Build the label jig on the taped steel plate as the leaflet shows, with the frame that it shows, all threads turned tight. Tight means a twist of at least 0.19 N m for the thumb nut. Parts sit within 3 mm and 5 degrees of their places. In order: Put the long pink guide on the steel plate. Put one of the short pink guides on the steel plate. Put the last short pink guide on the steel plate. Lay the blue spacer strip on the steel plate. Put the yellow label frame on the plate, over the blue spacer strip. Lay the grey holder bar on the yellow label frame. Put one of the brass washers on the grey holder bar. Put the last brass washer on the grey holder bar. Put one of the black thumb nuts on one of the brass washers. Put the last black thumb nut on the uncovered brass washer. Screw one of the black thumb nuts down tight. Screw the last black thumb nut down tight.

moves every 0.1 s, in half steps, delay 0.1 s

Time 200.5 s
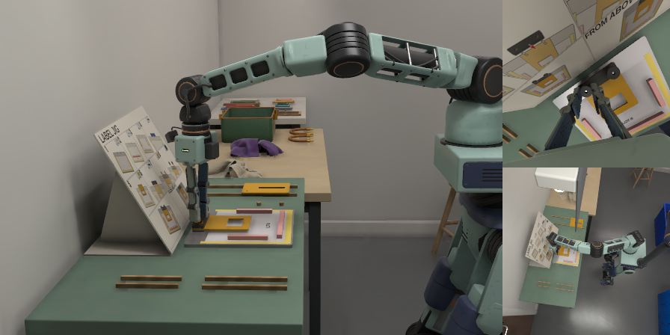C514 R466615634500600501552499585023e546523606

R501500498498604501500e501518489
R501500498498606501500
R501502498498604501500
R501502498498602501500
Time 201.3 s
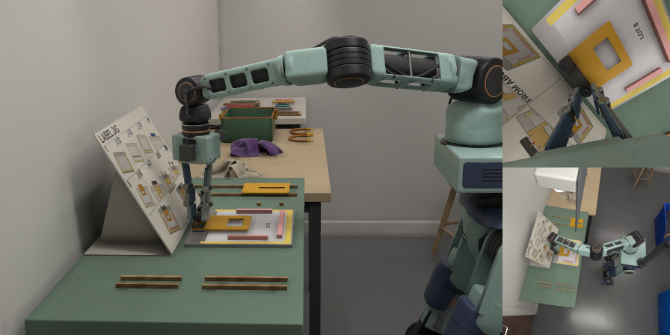C514 R466615634500600500585500448023e547529603

R501502498500606500500
R501502498498604501500
R501502498498598501500
R501502498498560501500
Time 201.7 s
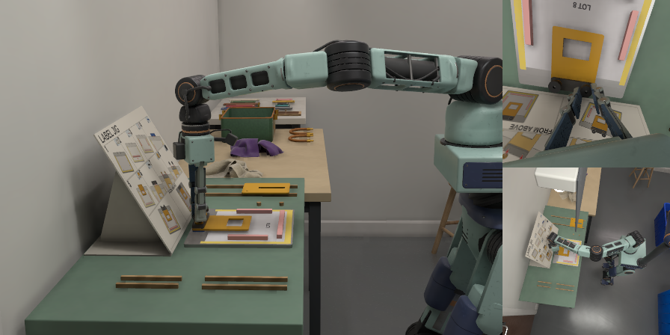C514 R466615634500600500524500403023e547531602

R501502498498522501500
hold
hold
R501502498500456500511
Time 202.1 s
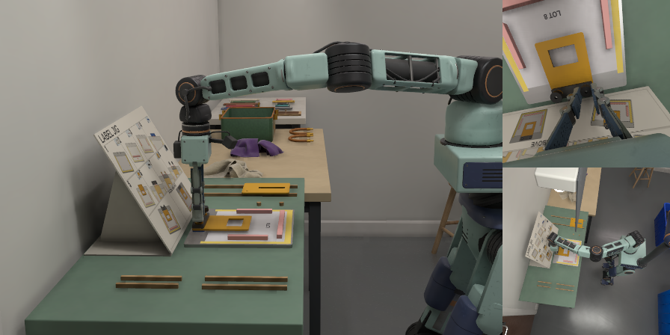C514 R466615634500600500497500400023e547531602

R501502498500410500500
R502500499500394500500e497494503
R501500504500392500500
R501500502502394499500
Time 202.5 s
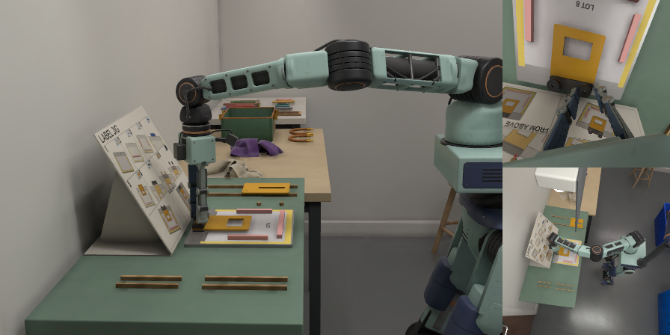C514 R466615633500600500548500412034e547530602

R500500500502392499500
R498500501500392500500
R498500501500394500500
R501500502502394499500
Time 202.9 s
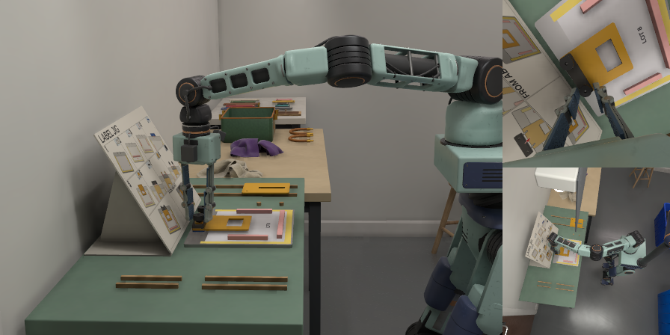C514 R466615633500600500596500473034e547528603

R500500500502392499500
R500498500500394500500
R500498500500394500500
R500500500500392500500
